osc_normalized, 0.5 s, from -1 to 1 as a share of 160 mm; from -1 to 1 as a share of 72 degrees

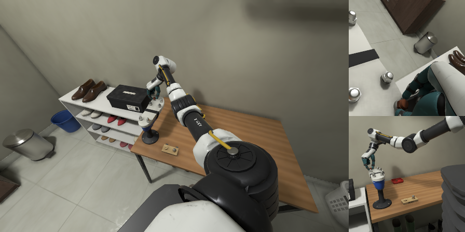R 584 -437 210, 0 0 -100, 58 82 0, 8, tips 15 30 124, 16 63 125, 6 44 68, -9 40 60, -21 40 54. Base. Head -47 45. Camera 57 -64 687, 47 -51 -72, -73 -68 1

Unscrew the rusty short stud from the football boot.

[-0.008, 0.000, 0.003, 0.001, 0.003, -0.463, 0.75, 0.000, -0.021, 0.000, 0.001, 0.002, 0.000, 0.000, -0.003, 0.018, 0.000, 0.000, 0.012, -0.001, 0.000, 0.015, 0.000, 0.000, 0.000, 0.000, 0.000]
